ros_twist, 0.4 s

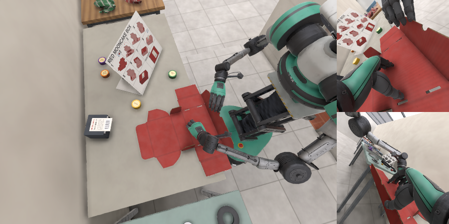R 398 -28 864, 26 55 -79, 35 71 61, 63, tips 12 4 124, 21 83 126, 4 83 125, -12 83 122, -28 85 109. L 533 71 796, 2 -2 -100, -10 99 -2, 90, tips 15 7 124, 21 -94 127, 3 -101 125, -12 -100 122, -27 -98 106. Base. Camera 717 283 1639, -6 -40 -91, -98 22 -3

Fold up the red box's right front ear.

right_twist: {linear: {x: -0.022, y: -0.103, z: -0.024}, angular: {x: 0.10, y: -0.05, z: 0.01}}
right_gripper: {position: 0.069}
right_thumb: {thumb_x: 0.004, thumb_y: 0.001, thumb_z: 0.001}
right_index: {index_x: 0.000, index_y: 0.012, index_z: 0.000}
right_middle: {middle_x: 0.000, middle_y: 0.013, middle_z: 0.000}
right_ring: {ring_x: 0.000, ring_y: 0.013, ring_z: 0.000}
right_little: {little_x: 0.002, little_y: 0.005, little_z: 0.000}
left_twist: {linear: {x: 0.000, y: 0.000, z: 0.000}, angular: {x: 0.00, y: 0.00, z: 0.00}}
left_gripper: {position: 0.074}
left_thumb: {thumb_x: -0.001, thumb_y: -0.010, thumb_z: 0.001}
left_index: {index_x: -0.001, index_y: 0.006, index_z: 0.001}
left_middle: {middle_x: -0.001, middle_y: 0.003, middle_z: 0.001}
left_ring: {ring_x: 0.000, ring_y: 0.000, ring_z: 0.000}
left_little: {little_x: 0.000, little_y: 0.000, little_z: 0.000}
cmd_vel: {linear: {x: 0.000, y: 0.000}, angular: {z: 0.000}}
